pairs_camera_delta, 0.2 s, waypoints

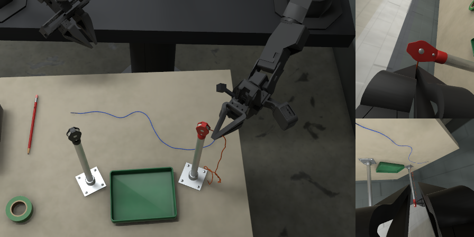R -213 -188 1196, 66 72 20, 60 -67 42, 14. L 81 34 982, -59 73 -33, -4 38 92, 0. Camera 1178, 4 -45 -89

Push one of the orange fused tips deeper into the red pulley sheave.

R: position x=+0 y=+0 z=+0 rotation rx=+0.1 ry=+0.0 rz=+0.1 | L: position x=+0 y=+2 z=+0 rotation rx=+0.3 ry=-0.5 rz=+0.2
